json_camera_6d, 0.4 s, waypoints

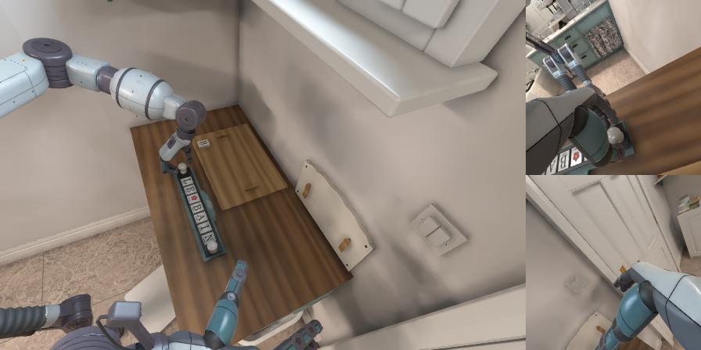R 18 199 398, 50 -31 81, 77 58 -25, 119, tips 21 -14 152, 30 130 154, 6 130 155. L -328 -40 1006, 8 53 85, 83 -50 23, 45, tips 23 -25 153, 34 -89 155, 9 -92 154. Base. Camera 855, 9 -62 -78
{"right": {"position": [0.018, 0.199, 0.398], "rotation": [0.395, -0.753, -0.526, 0.773, 0.582, -0.252], "gripper": 0.119, "thumb": [0.021, -0.014, 0.152], "index": [0.030, 0.130, 0.154], "middle": [0.006, 0.130, 0.155]}, "left": {"position": [-0.328, -0.040, 1.006], "rotation": [-0.547, -0.685, 0.481, 0.833, -0.502, 0.232], "gripper": 0.045, "thumb": [0.023, -0.025, 0.153], "index": [0.034, -0.089, 0.155], "middle": [0.009, -0.092, 0.154]}, "base": [0.000, 0.000, 0.000]}

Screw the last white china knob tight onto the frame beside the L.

{"right": {"position": [0.018, 0.199, 0.398], "rotation": [0.395, -0.753, -0.526, 0.773, 0.582, -0.252], "gripper": 0.119, "thumb": [0.021, -0.014, 0.152], "index": [0.030, 0.130, 0.154], "middle": [0.006, 0.130, 0.155]}, "left": {"position": [-0.327, -0.042, 1.004], "rotation": [-0.548, -0.684, 0.480, 0.832, -0.504, 0.232], "gripper": 0.049, "thumb": [0.021, -0.022, 0.153], "index": [0.034, -0.093, 0.155], "middle": [0.009, -0.094, 0.154]}, "base": [0.000, 0.000, 0.000]}
